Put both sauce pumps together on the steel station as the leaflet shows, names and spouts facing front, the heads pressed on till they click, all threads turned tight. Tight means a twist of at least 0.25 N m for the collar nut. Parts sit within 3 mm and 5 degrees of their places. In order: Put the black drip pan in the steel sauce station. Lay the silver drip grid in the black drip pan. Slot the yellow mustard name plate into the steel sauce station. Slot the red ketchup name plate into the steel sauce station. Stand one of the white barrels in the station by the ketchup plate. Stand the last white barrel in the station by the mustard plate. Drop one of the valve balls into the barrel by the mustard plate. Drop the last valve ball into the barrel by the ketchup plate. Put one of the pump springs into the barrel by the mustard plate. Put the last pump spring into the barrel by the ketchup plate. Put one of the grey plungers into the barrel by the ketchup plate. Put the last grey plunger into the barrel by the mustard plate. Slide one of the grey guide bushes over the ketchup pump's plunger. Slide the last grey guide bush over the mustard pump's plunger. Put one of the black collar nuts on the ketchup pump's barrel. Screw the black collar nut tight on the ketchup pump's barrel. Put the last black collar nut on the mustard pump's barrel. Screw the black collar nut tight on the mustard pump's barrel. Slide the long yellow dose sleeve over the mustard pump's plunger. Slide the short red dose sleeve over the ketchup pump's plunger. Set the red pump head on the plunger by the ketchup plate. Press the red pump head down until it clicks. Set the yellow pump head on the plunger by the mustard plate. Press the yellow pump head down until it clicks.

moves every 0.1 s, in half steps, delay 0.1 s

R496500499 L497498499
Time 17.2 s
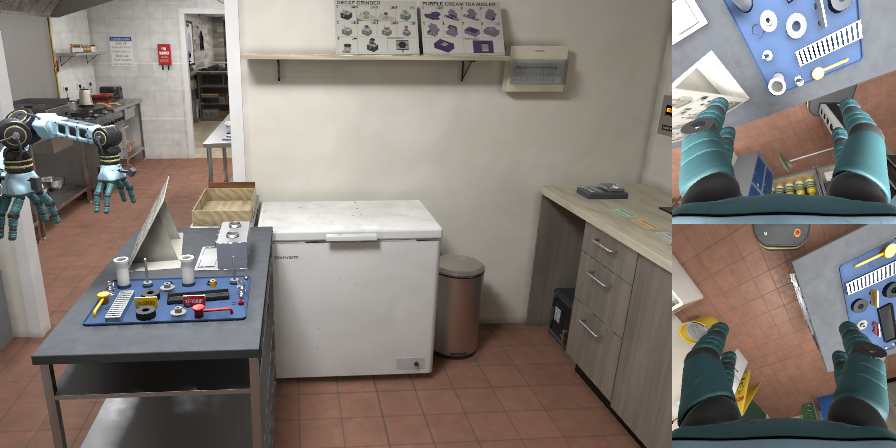C518 R316608564500600500531500595112t519434631i519566631m481566631r481434631e252568525 L320629685500600500469500405112t519566631i519434631m481434631r481566631e246569702

R496494499 L497492499
R496480499e501484504 L497478499e502482499
R497460497e501466504 L497460499e502464499
R497444497e501450504 L495444497e502450499
R495438497e502446506 L495438497e502444499
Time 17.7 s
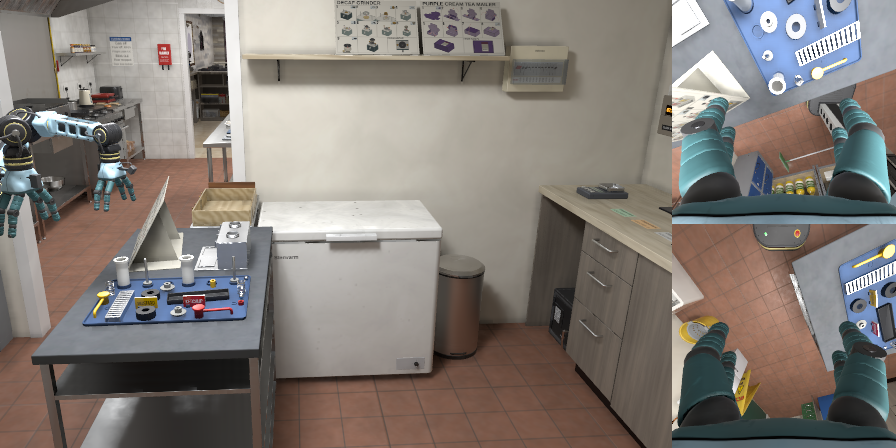C518 R316605564500600500531500595112t519434631i519566631m481566631r481434631e252566525 L320626685500600500469500405112t519566631i519434631m481434631r481566631e245567702

R495440497e503446503 L495440497e502446499
R497452499e502448499 L497450499e504448501
R497470499e504464499 Le505464503
hold
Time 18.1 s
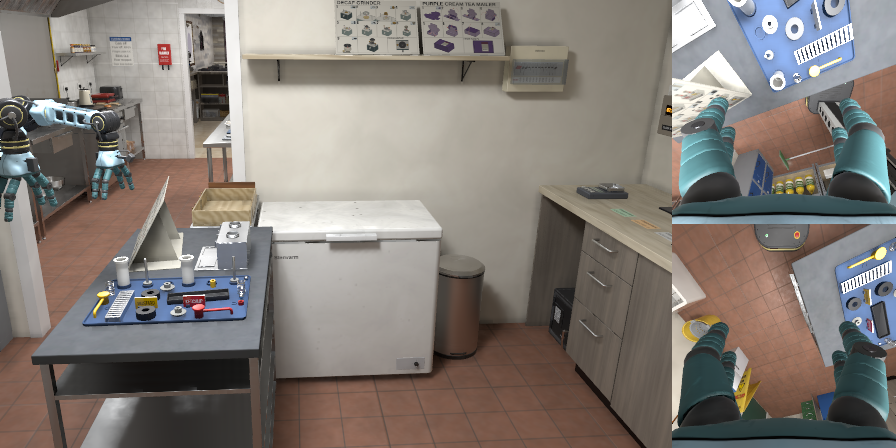C518 R316596564500600500531500595112t519434631i519566631m481566631r481434631e252557525 L320617685500600500469500405112t519566631i519434631m481434631r481566631e245558702

hold
hold
hold
hold
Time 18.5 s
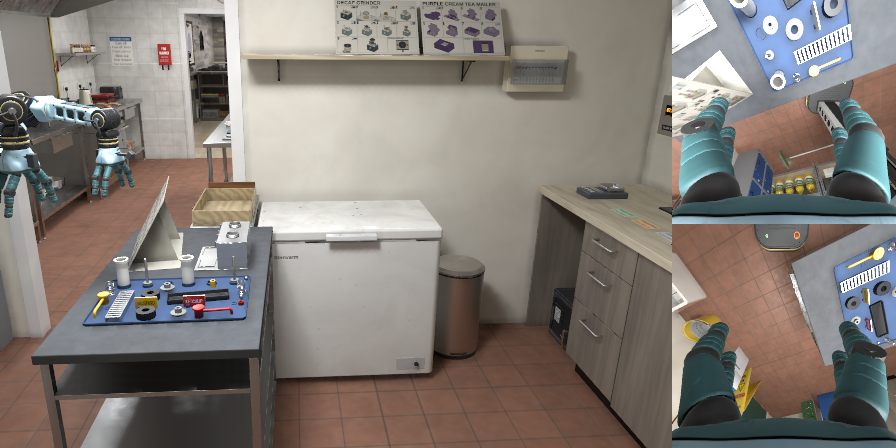C518 R316594564500600500531500595112t519434631i519566631m481566631r481434631e252555524 L320615685500600500469500405112t519566631i519434631m481434631r481566631e246555702

B502496497
B507490491
B512483485
B516476479
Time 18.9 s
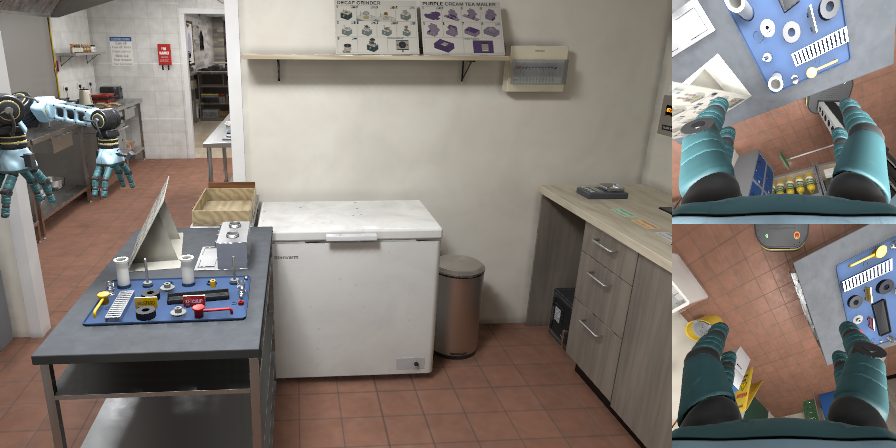C518 R316594561500600499533501595112t519434631i519566631m481566631r481434631e252555522 L322615681500600499467499405112t519566631i519434631m481434631r481566631e247555700

B520468473
B524461467
B528456462
B531451458
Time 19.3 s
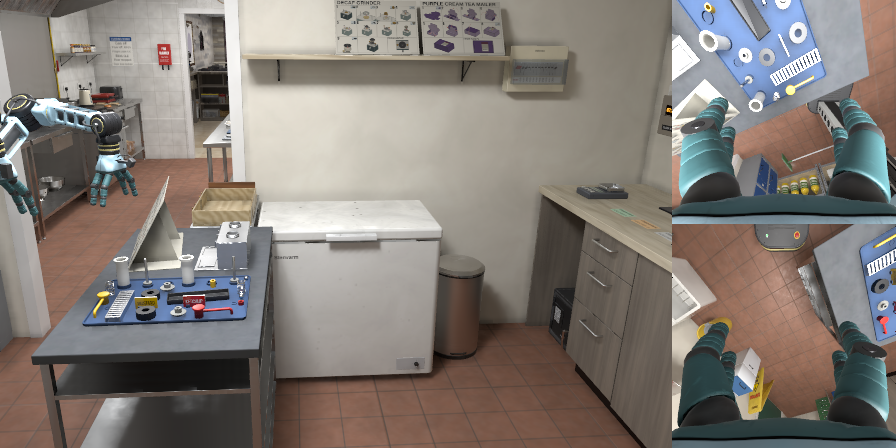C518 R317594533499600500540501591112t519434631i519566631m481566631r481434631e250555503 L333615653500600500460500409112t519566631i519434631m481434631r481566631e259555681

B533446454
B535443451
B536440448
B537438447
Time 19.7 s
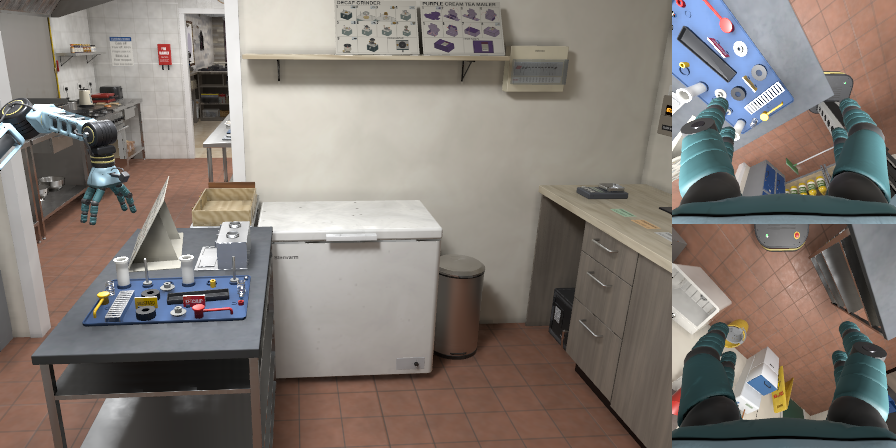C518 R313594492499600500552501585112t519434631i519566631m481566631r481434631e242555473 L345615609500600500448500415112t519566631i519434631m481434631r481566631e274555648

B538437447
B538438447
B537439447
B536441449
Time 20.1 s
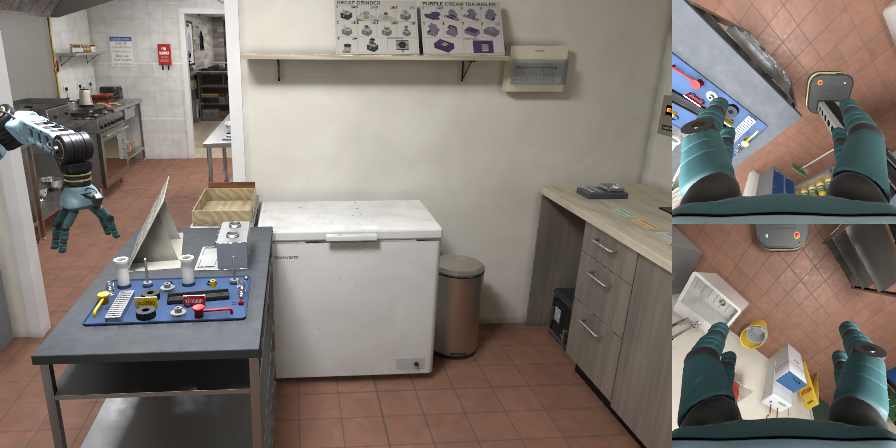C518 R301594446499600500565500576112t519434631i519566631m481566631r481434631e228554438 L351615556500600500435500424112t519566631i519434631m481434631r481566631e287555606

L495498504 B535444452
B532447455
B529452459
B526458464
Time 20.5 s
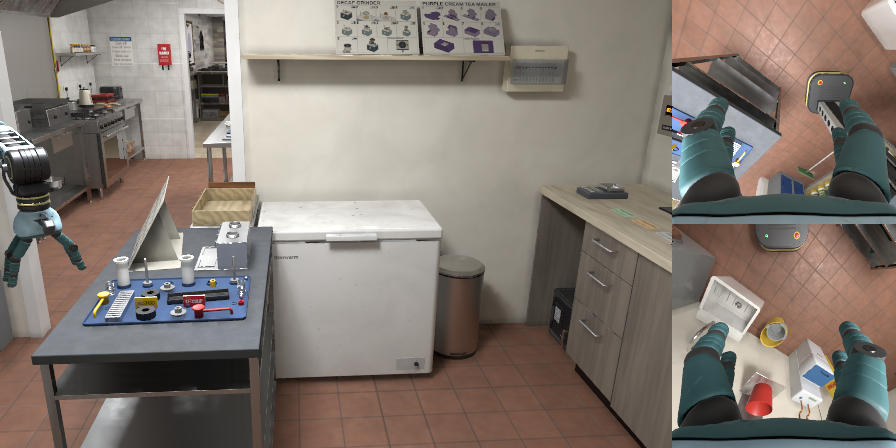C518 R285594407499600500575500566112t519434631i519566631m481566631r481434631e211554409 L349615509500600500425500434112t519566631i519434631m481434631r481566631e293555567

B523464469
B519470474
B515477480
B510485486
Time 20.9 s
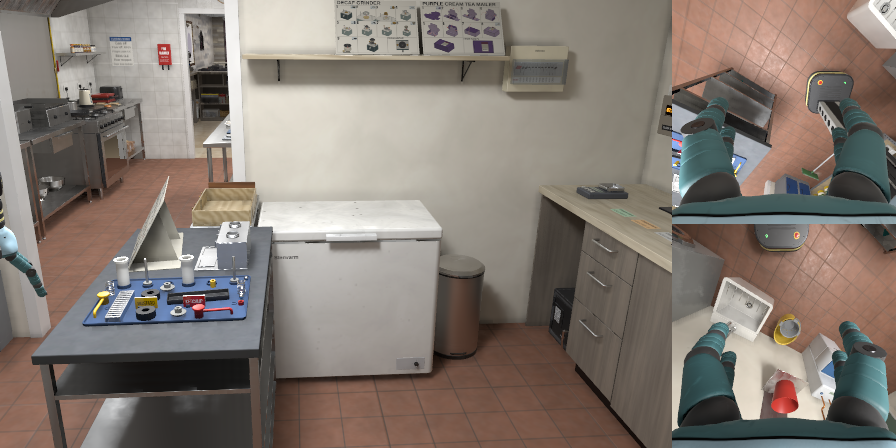C518 R271594384500600500580500560112t519434631i519566631m481566631r481434631e198554390 L344615480500600500420500440112t519566631i519434631m481434631r481566631e294555540

B506492493
B502498498
B501503500
B502507500
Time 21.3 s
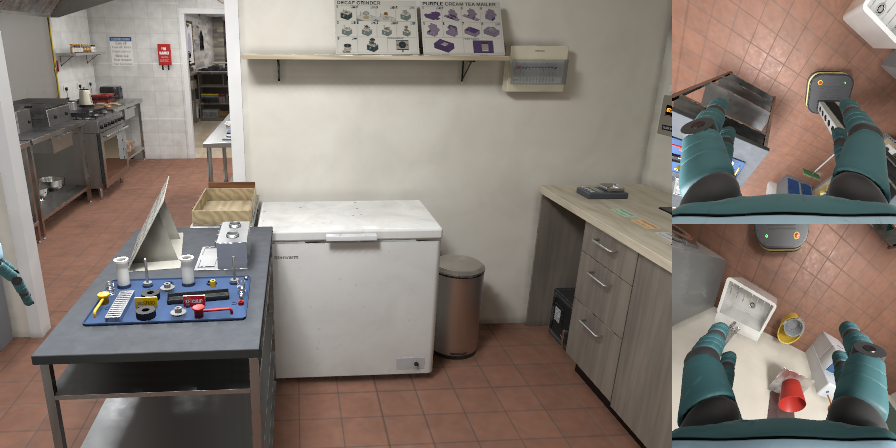C518 R269594379500600500581500558112t519434631i519566631m481566631r481434631e194554386 L343615474500600500419500442112t519566631i519434631m481434631r481566631e294555533

B505509500
B506512499
R498502494 B508515498
B509518498
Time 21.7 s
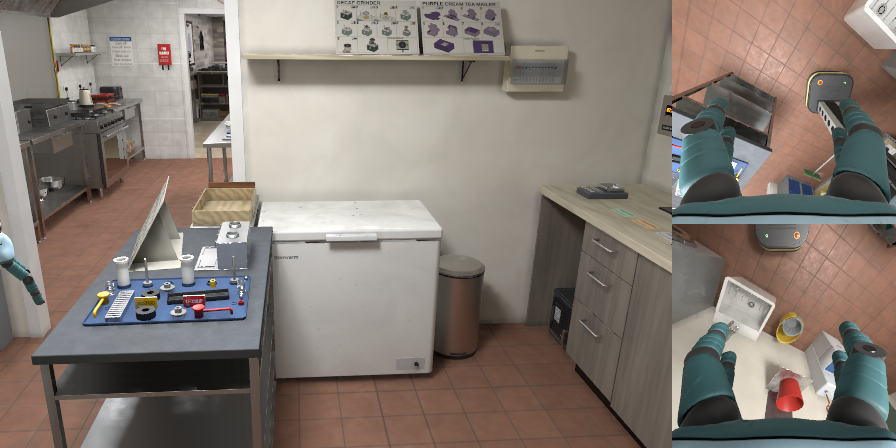C518 R273594380499600500582500558112t519434631i519566631m481566631r481434631e198555386 L348615475500600500418500442112t519566631i519434631m481434631r481566631e298556533

B511520498
B512523498
B514526498
B515529498
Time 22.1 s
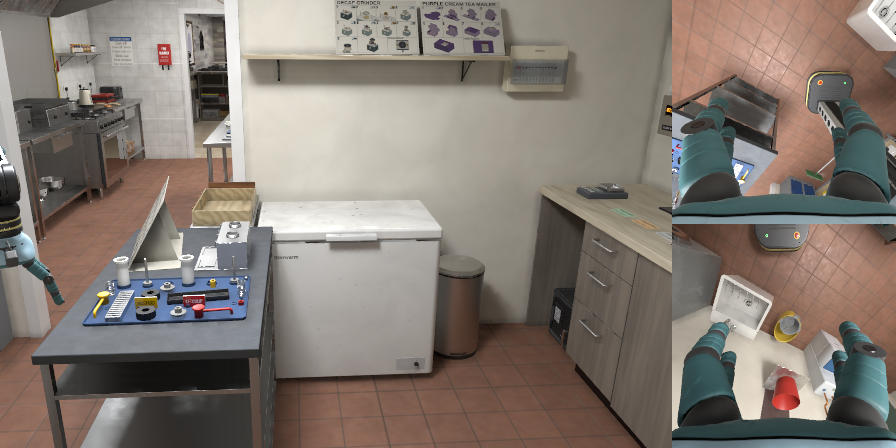C518 R282594381500600500582500557112t519434631i519566631m481566631r481434631e206555388 L358615475500600500418500443112t519566631i519434631m481434631r481566631e308556534

B516532497
B517535496
B519537496
B521539497
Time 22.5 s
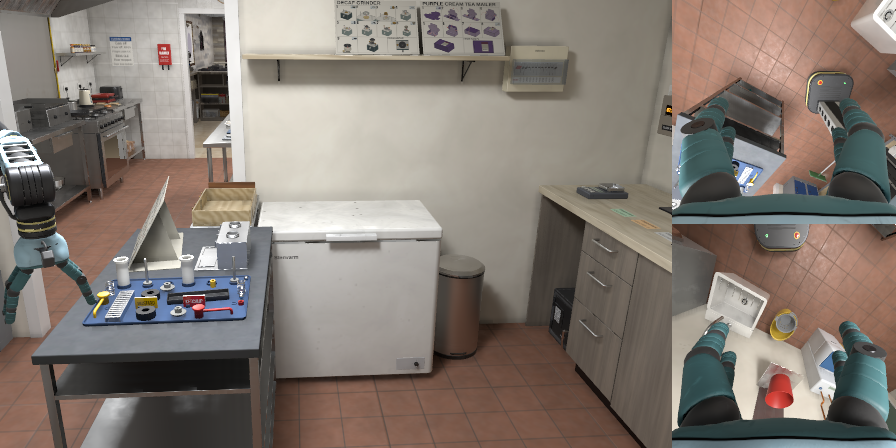C518 R297594382499600500582500557112t519434631i519566631m481566631r481434631e220555390 L373615476500600500418500443112t519566631i519434631m481434631r481566631e323556535

B522541497
B523544496
B524546495
B525549495
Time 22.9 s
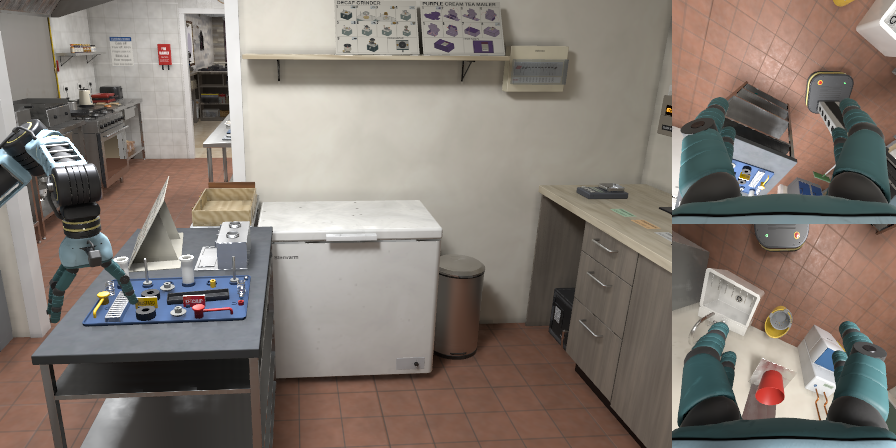C518 R316594384500600500583500556112t519434631i519566631m481566631r481434631e239555392 L393615476500600500417500444112t519566631i519434631m481434631r481566631e343555536

B526550495
B527552495
B528554495
B529556495
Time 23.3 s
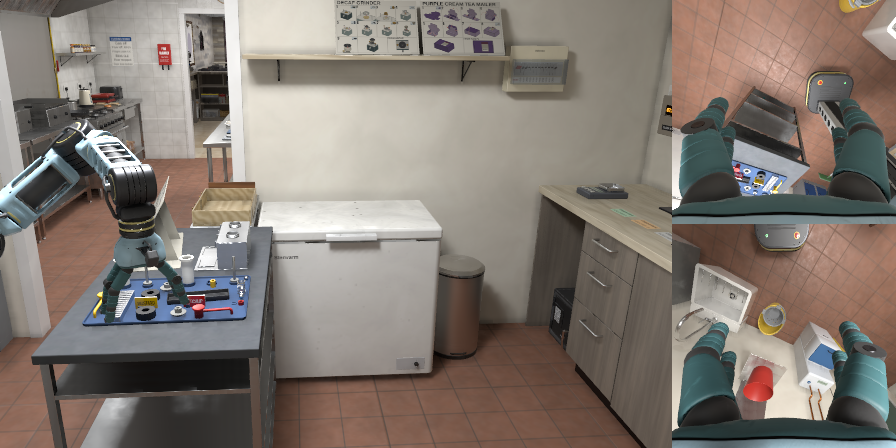C518 R338594386500600500584500554112t519434631i519566631m481566631r481434631e261555395 L417615477500600500416500446112t519566631i519434631m481434631r481566631e367555537

B529557495
B530559495
B531560494
B532561494
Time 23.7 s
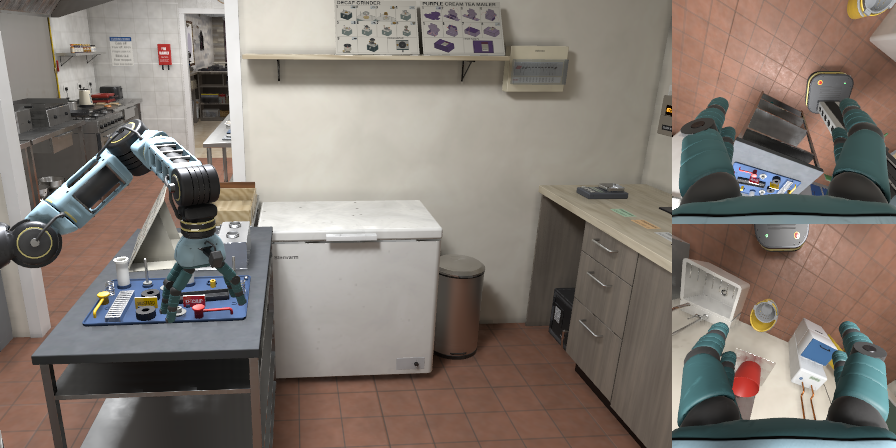C518 R364594387500600500585500553112t519434631i519566631m481566631r481434631e286555397 L444615477500600500415500447112t519566631i519434631m481434631r481566631e394555539

B532562494
B533563494
B534564494
B534565494
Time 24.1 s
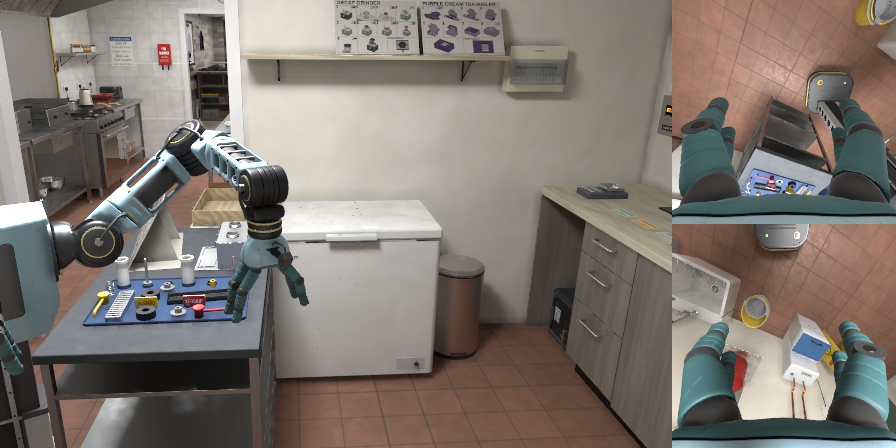C518 R391594388500600500586500552112t519434631i519566631m481566631r481434631e314555400 L473615477500600500414500448112t519566631i519434631m481434631r481566631e424555539

B534566494
B534566494
B534566494
B534566494
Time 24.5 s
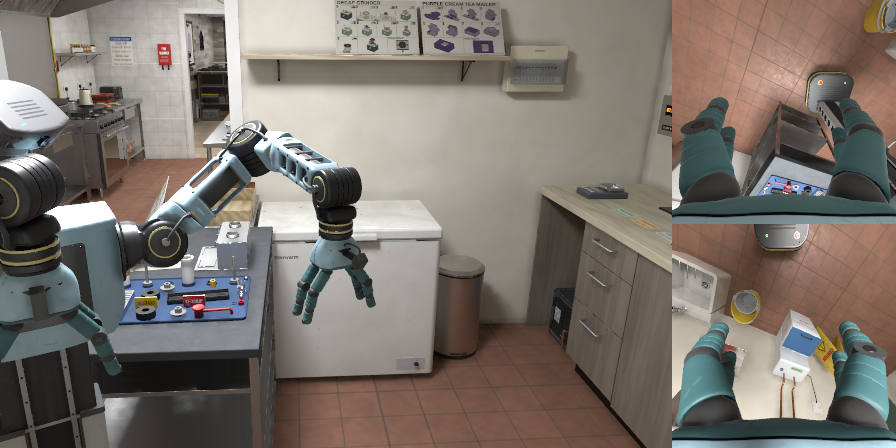C518 R421594389499600500587500550112t519434631i519566631m481566631r481434631e343555402 L504615476500600500414500450112t519566631i519434631m481434631r481566631e456555539

B534566494
B534566494
B534566494
B534565494
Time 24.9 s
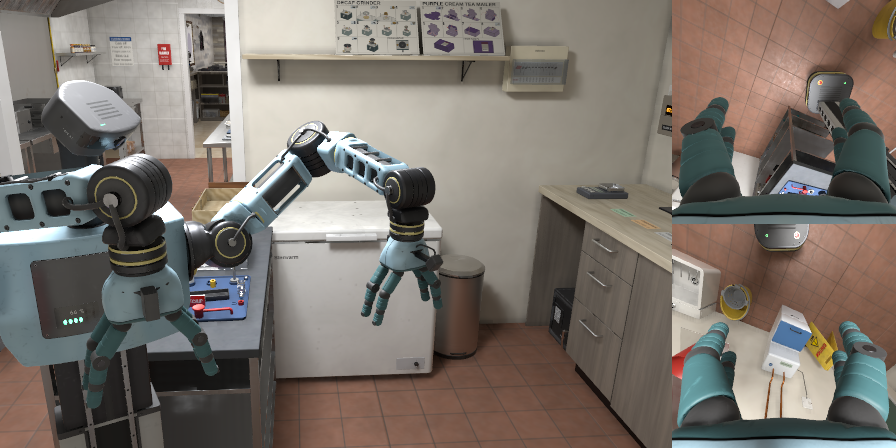C518 R450594389500600500587500549112t519434631i519566631m481566631r481434631e372555403 L535615475500600500413500451112t519566631i519434631m481434631r481566631e488555539

B534565494
B534564494
B533563494
B533562494
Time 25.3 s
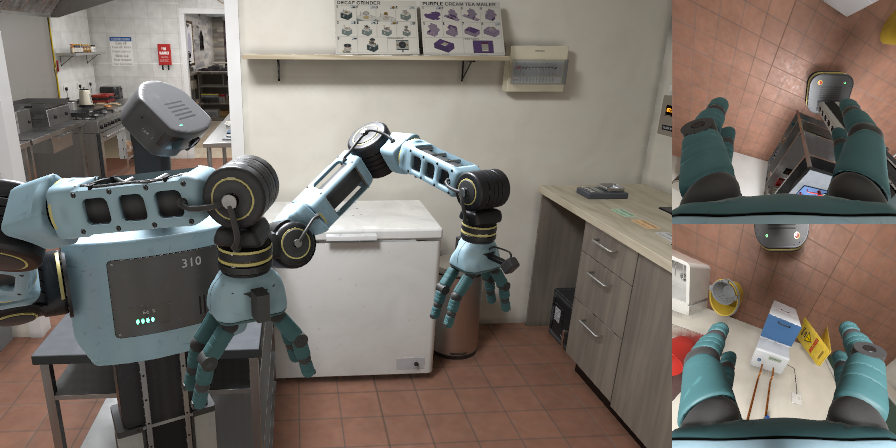C518 R479594389499600500588500547112t519434631i519566631m481566631r481434631e402555404 L565615473500600500412500453112t519566631i519434631m481434631r481566631e520555538

B532562494
B531561494
B530559494
B530557495
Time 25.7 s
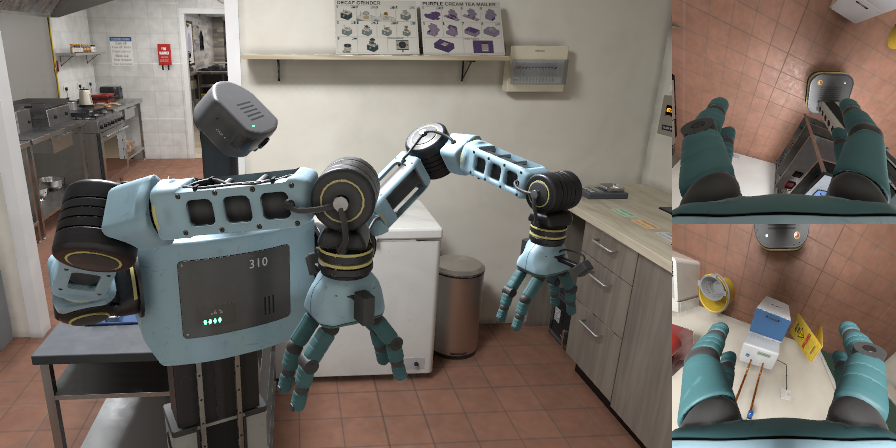C518 R506594388499600500589500545112t519434631i519566631m481566631r481434631e429555405 L594615471500600500411500454112t519566631i519434631m481434631r481566631e550555536

B529556495
B528554495
B527552495
B527551495
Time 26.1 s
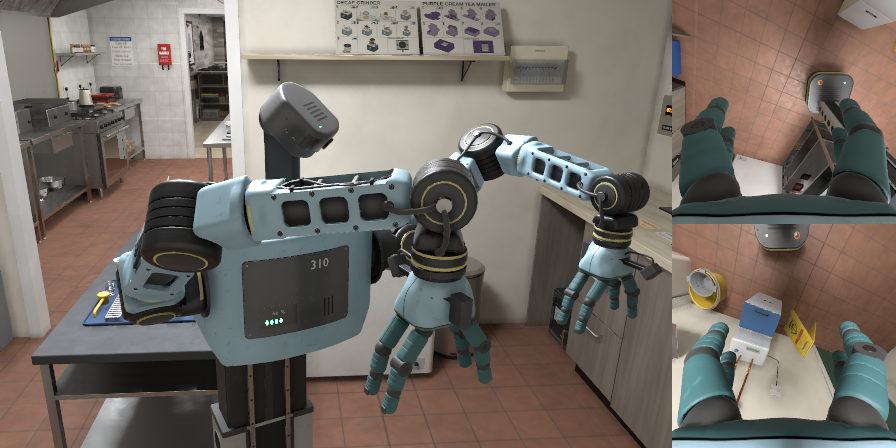C518 R531594387499600500590500544112t519434631i519566631m481566631r481434631e454555405 L620615468500600500410500456112t519566631i519434631m481434631r481566631e577555534

B526549495
B524547496
B522544496
B522542496
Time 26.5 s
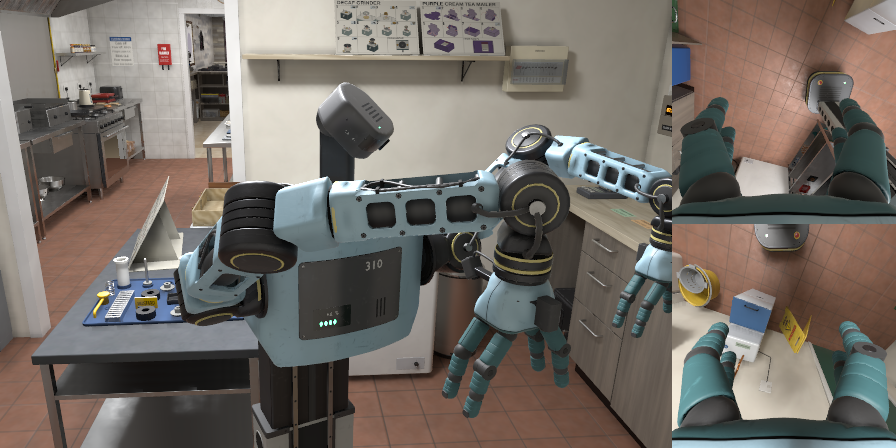C518 R552594385499600500590501543112t519434631i519566631m481566631r481434631e477555404 L642615466500600500410500457112t519566631i519434631m481434631r481566631e601555532

B521540496
B519537497
B518534497
B517532497
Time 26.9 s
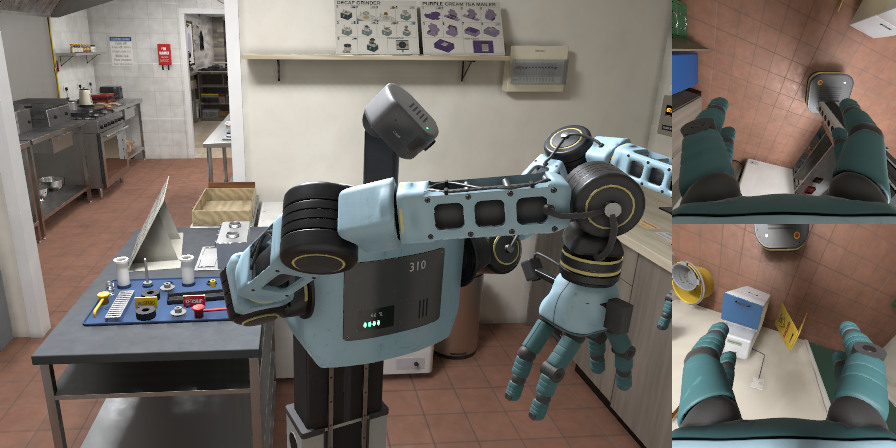C518 R569594384499600500591500542112t519434631i519566631m481566631r481434631e494555404 L660615464500600500409500458112t519566631i519434631m481434631r481566631e620555531

B515530497
B514527498
B512524498
B511521498
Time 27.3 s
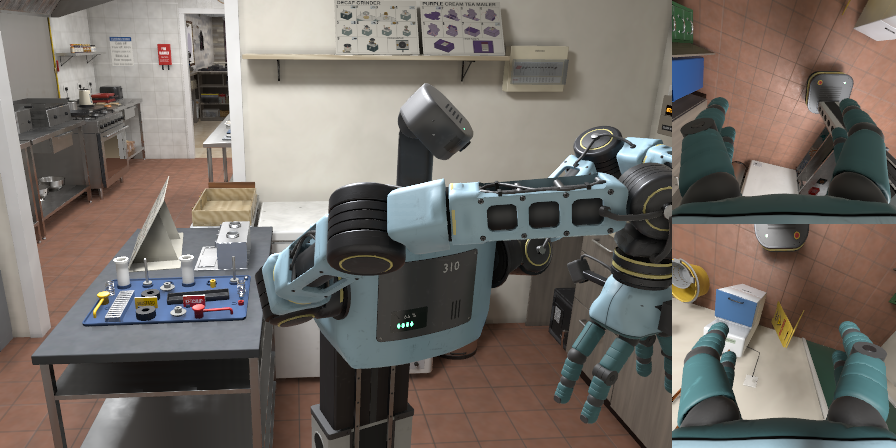C518 R582594383499600500591501541112t519434631i519566631m481566631r481434631e508555404 L674615462500600500409500459112t519566631i519434631m481434631r481566631e635555529

B509518498
B508515498
B506513499
B505510499
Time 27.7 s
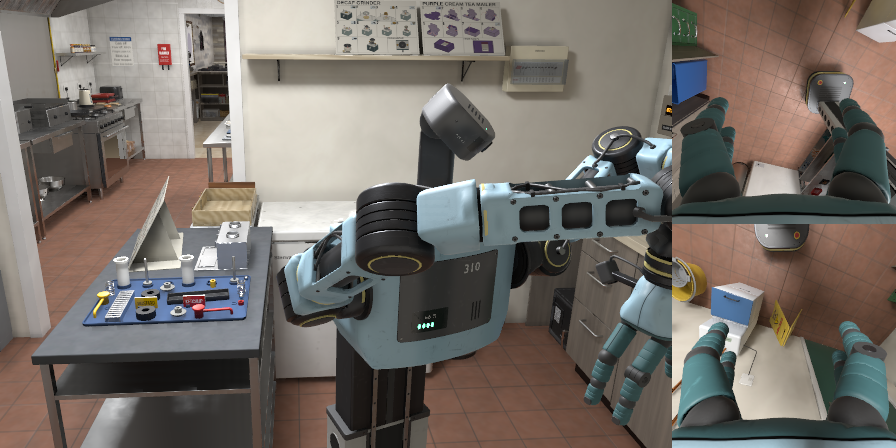C518 R590594382499600500591500541112t519434631i519566631m481566631r481434631e516554403 L682615461500600500409500459112t519566631i519434631m481434631r481566631e644555528

B504507500
hold
B499501499
B494500496
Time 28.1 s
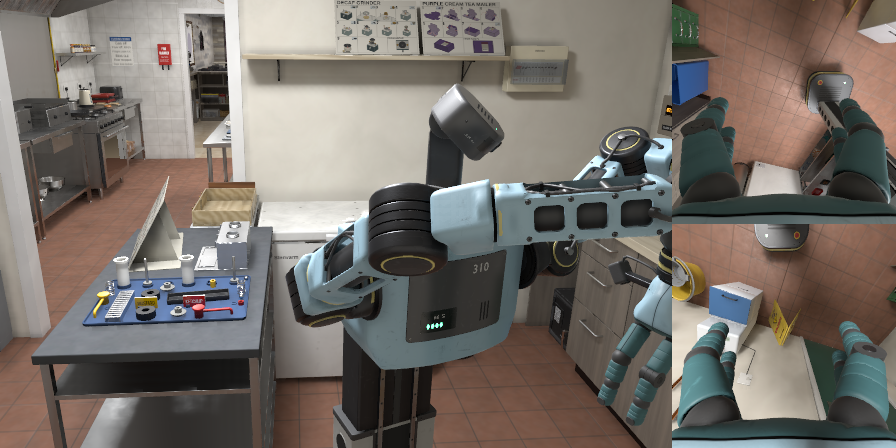C518 R593594382499600500591501541112t519434631i519566631m481566631r481434631e520555403 L685615460500600500409500459112t519566631i519434631m481434631r481566631e647555528

B488501493
B482501490
B476502487
B470503483
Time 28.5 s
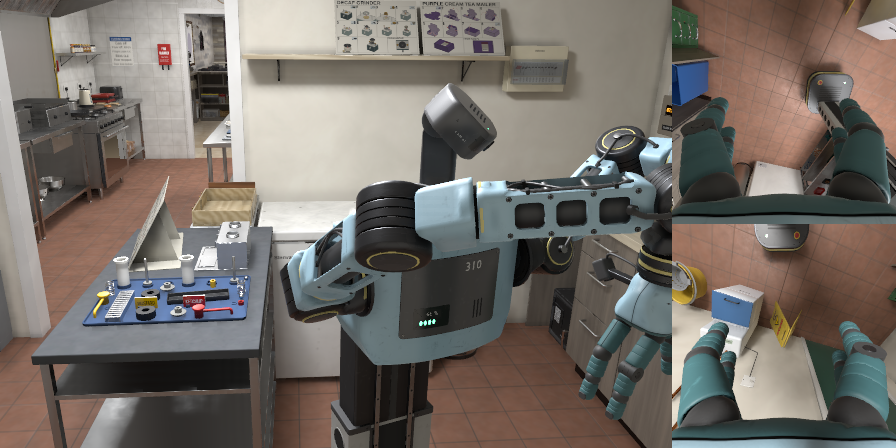C518 R588594386499600500592500539112t519434631i519566631m481566631r481434631e517554408 L682615462500600500408500461112t519566631i519434631m481434631r481566631e646555530

B464504480
B459504476
B453505473
B448505471
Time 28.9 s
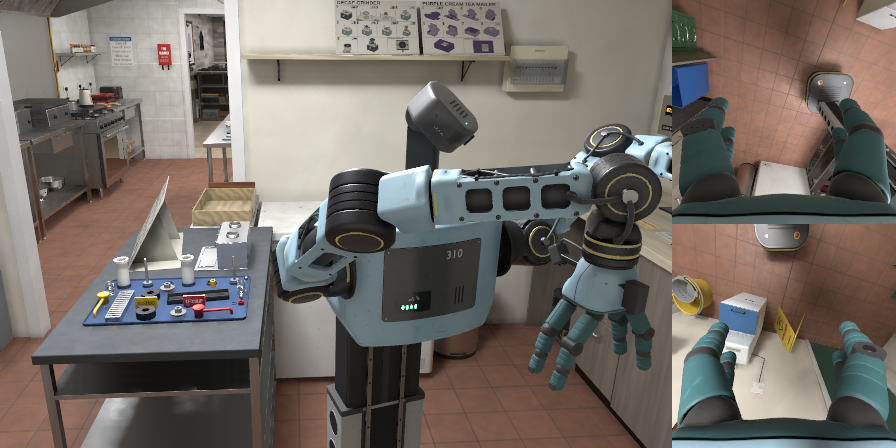C518 R577594398499600500594500533112t519434631i519566631m481566631r481434631e508554423 L675615468500600500406500467112t519566631i519434631m481434631r481566631e644555538

B444506469
B440506466
B436507464
B433508462
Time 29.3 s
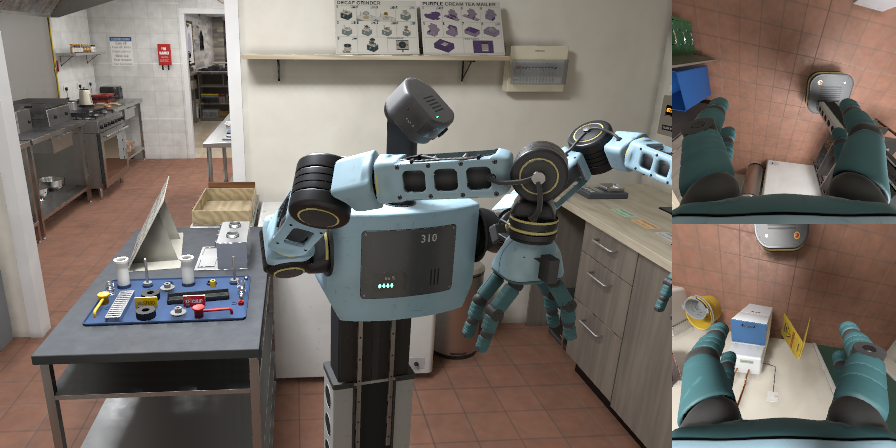C518 R561594418500600500597500524112t519434631i519566631m481566631r481434631e495554448 L665615479500600500403500476112t519566631i519434631m481434631r481566631e641555550

B430508460
B428508459
B426509458
B425509457
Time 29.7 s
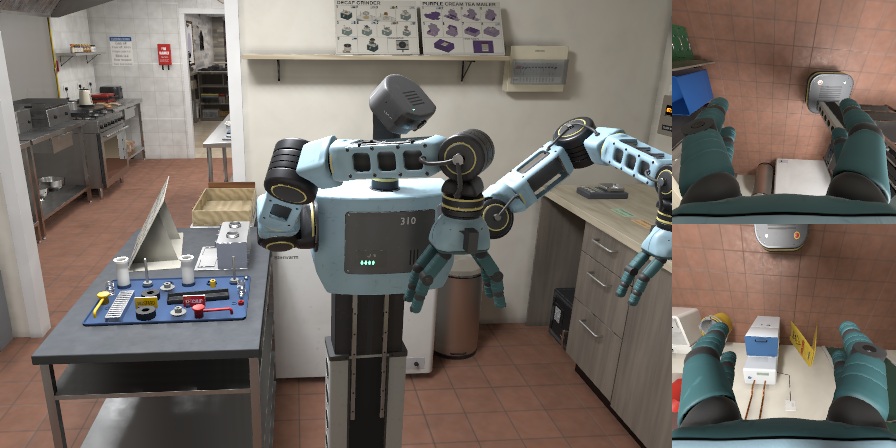C518 R544594445500600500599500512112t519434631i519566631m481566631r481434631e482555482 L655615493500600500401500488112t519566631i519434631m481434631r481566631e639555566

B424509457
B424509457
B424509457
B425509457
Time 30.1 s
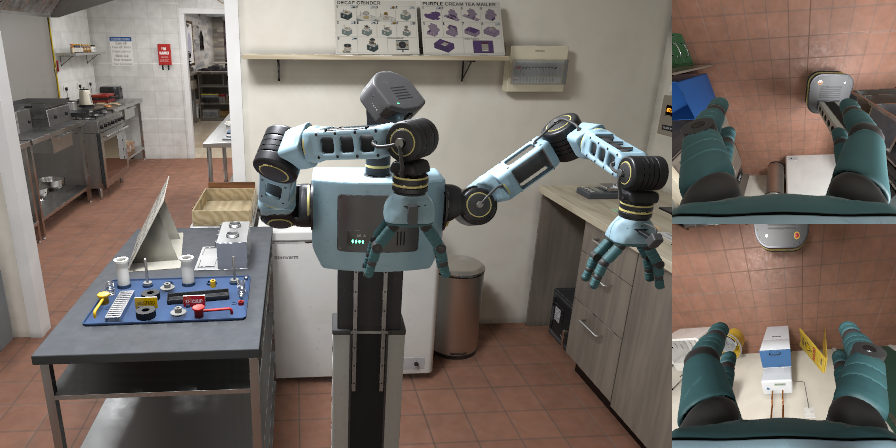C518 R529594476500600500600500500112t519434631i519566631m481566631r481434631e473555520 L645615509500600500400500500112t519566631i519434631m481434631r481566631e639555584

B427509458
B429508459
B431508461
B433507463
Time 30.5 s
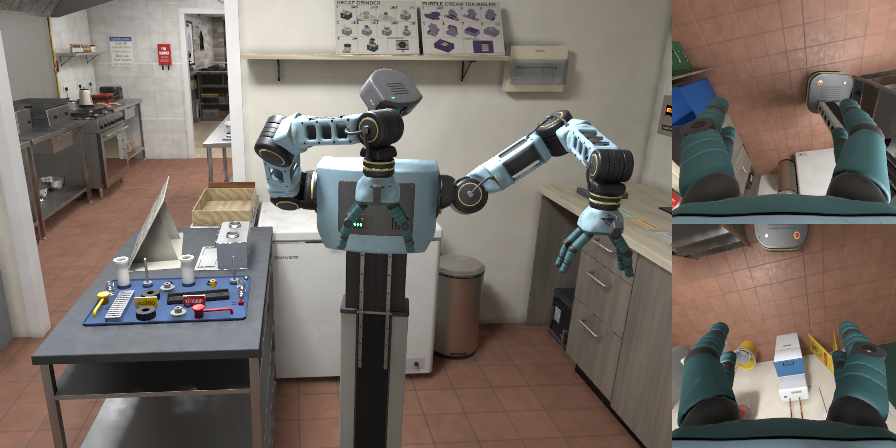C518 R519594507500600500599500488112t519434631i519566631m481566631r481434631e469555557 L638615526500600500401500512112t519566631i519434631m481434631r481566631e641555600

B437507464
B441506466
B445506469
B449505472
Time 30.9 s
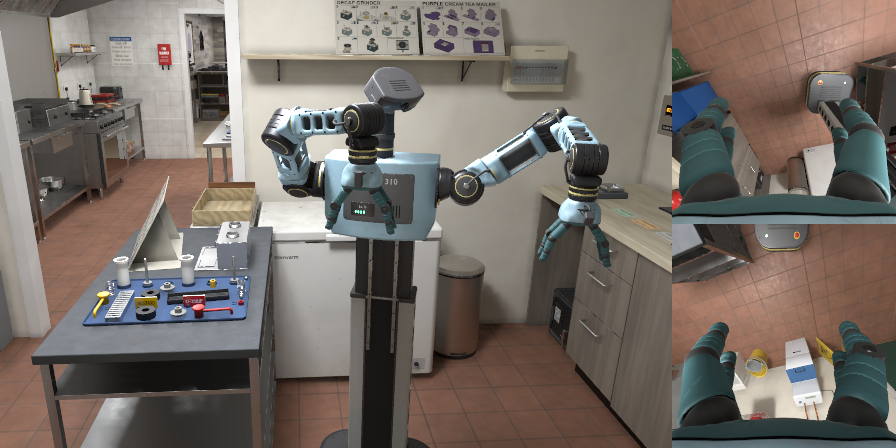C518 R514594534500600500597500477112t519434631i519566631m481566631r481434631e468555590 L634615541500600500403500522112t519566631i519434631m481434631r481566631e645555615

B454505474
B460504477
B465504480
B471503484
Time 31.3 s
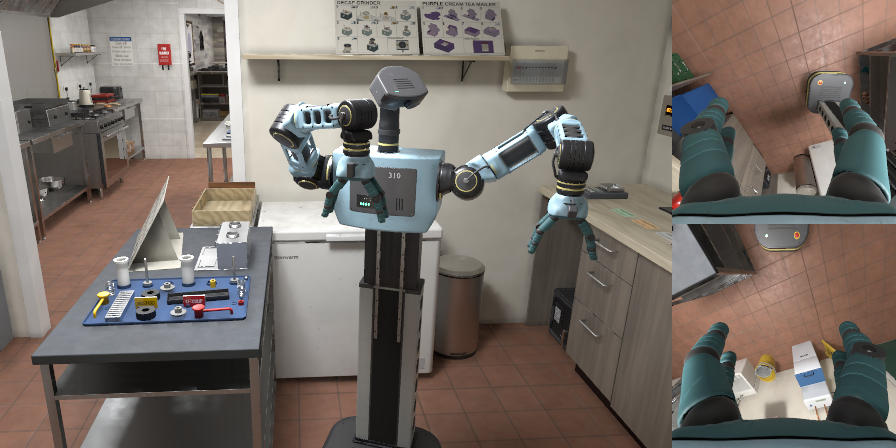C518 R511594553500600500596500470112t519434631i519566631m481566631r481434631e471555614 L632615552500600500404500530112t519566631i519434631m481434631r481566631e648555625

B477502487
B483501490
B489501494
hold
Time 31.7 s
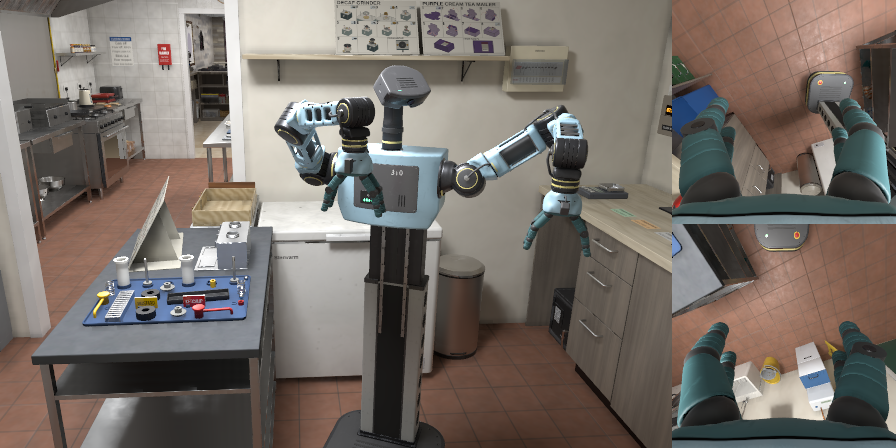C518 R511594563500600500594500467112t519434631i519566631m481566631r481434631e472555627 L631615557500600500406500533112t519566631i519434631m481434631r481566631e650555630

hold
hold
hold
hold
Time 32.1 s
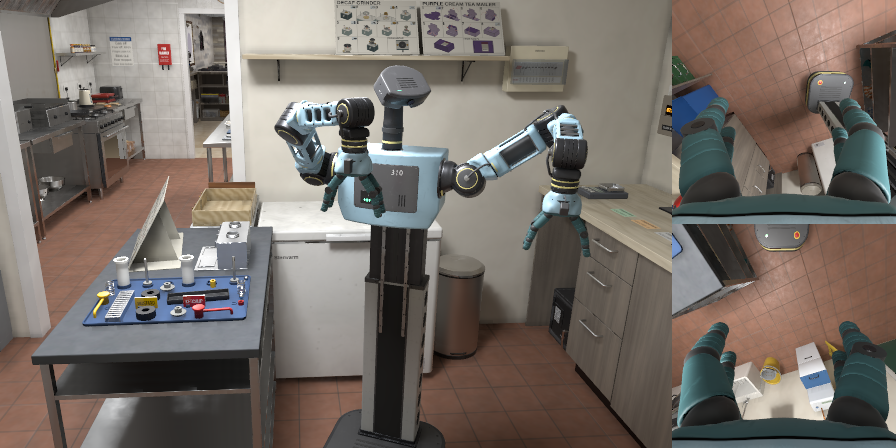C518 R511594563500600501594500467112t519434631i519566631m481566631r481434631e473555628 L631615556500600500406500533112t519566631i519434631m481434631r481566631e651555631

hold
hold
hold
hold
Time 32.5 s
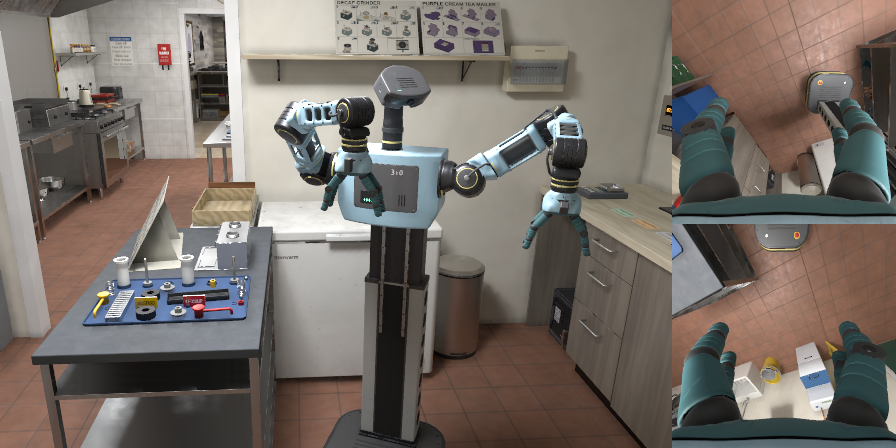C518 R511594564500600500594500467112t519434631i519566631m481566631r481434631e472555628 L631615557500600500406500533112t519566631i519434631m481434631r481566631e651555631

R473514521500522500500t500506500i500494500m500494500r500506500
R449526544500544500500t500512500i500488500m500488500r500512500
R423540569500568500500t500512500e403478558
R407548582500580500500t500511500i500489500m500489500r500511500e397478573
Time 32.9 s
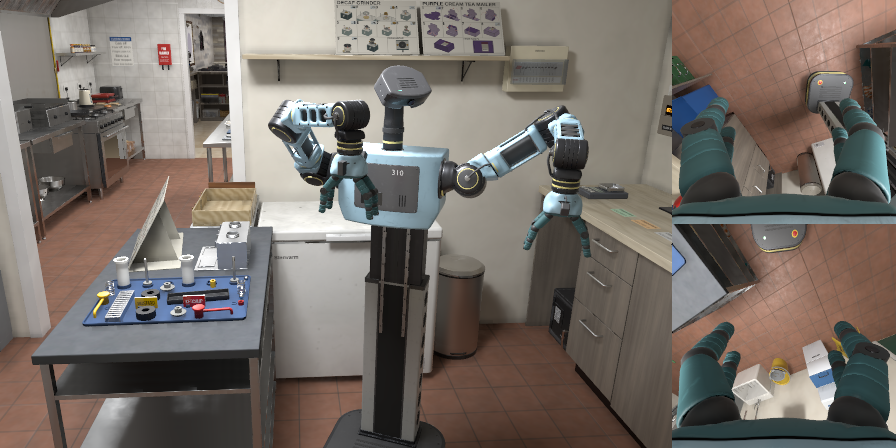C518 R507597566499600500589501454099t519443632i519558632m481558632r481442632e468554630 L632615556500600500406500533112t519566631i519434631m481434631r481566631e651555631

R400554589499588498500t500511500i500489500m500489500r500511500e400482582
R398556589501592497500t500511500i500489500m500489500r500511500e408490586
R400558589502592499500t500511500i500489500m500489500r500511500
R400558587502592499500t500511500i500489500m500489500r500510500e414512586
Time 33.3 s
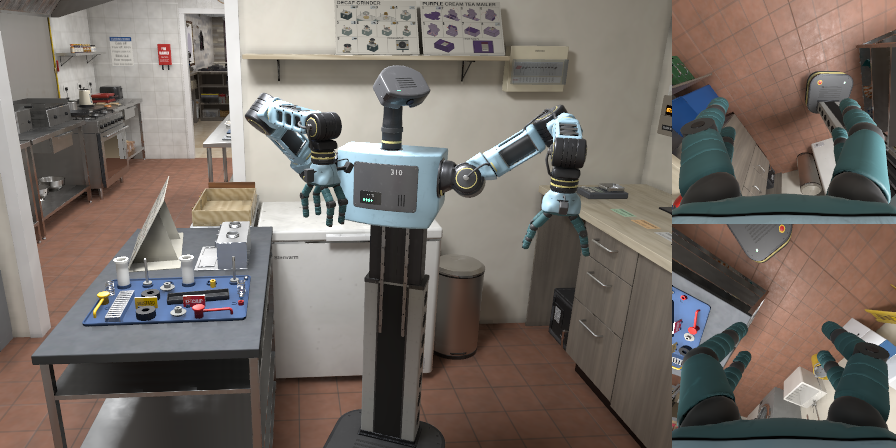C518 R491606580500600499557499418074t519456631i519546632m481546632r481454632e451550643 L631615557500600500406500533112t519566631i519434631m481434631r481566631e651555631

R400558587502592499500t500511500i500489500m500489500r500511500e411530583
R398556587502592499500t500512500i500489500m500489500r500511500e409550584
R398556587502592499500t500512500i500489500m500489500r500511500e410566586
R398558589502592499500t500513499i500488499m500488499r500512499e412586587
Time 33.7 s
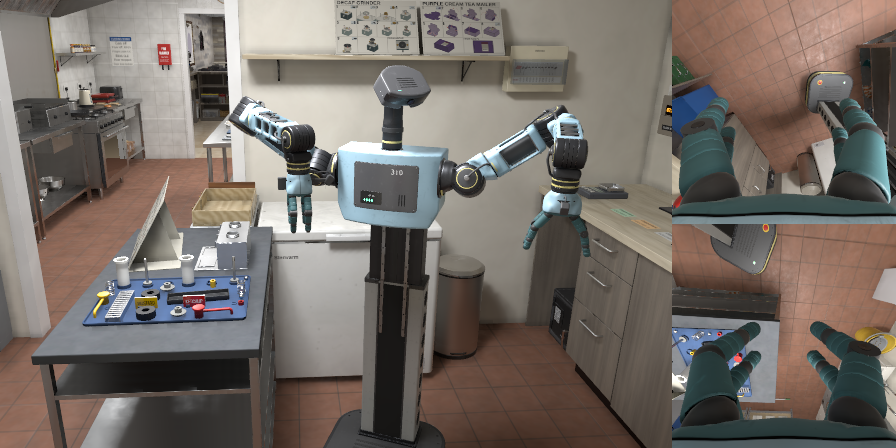C518 R475615593500600499509499400048t519470632i519534632m481534632r481466632e436554658 L631615557500600500406500533112t519566631i519434631m481434631r481566631e651555631

R398558587503594501500t500506499i500487499m500487499r500513499e420598591
R398558587503594501500t500506500i500492500m500492500r500511500e432608595
R398558587503594501500i500495500m500495500r500505500e446612601
R400558587503592501500t500501500i500499500m500499500r500501500e461616603
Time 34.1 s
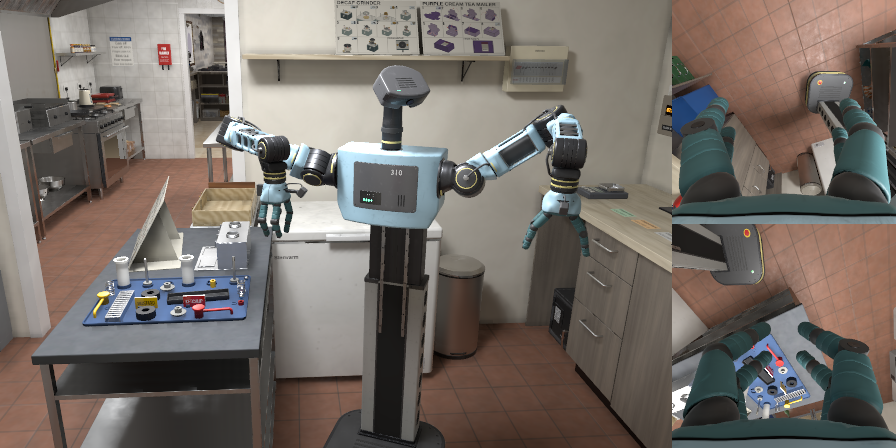C518 R458624607501600499458500409026t519480631i519522631m481522631r481479631e423569673 L631615557500600500406500533112t519566631i519434631m481434631r481566631e651556631

R398558587503592501500t500508497i500487496m500487496r500512496
R398558587503594501500t500501500i500497500m500497500r500502500
R398558587503594501500t500507498i500490497m500490497r500510497
R398558587503594501500t500497501i500503501m500503501r500497501
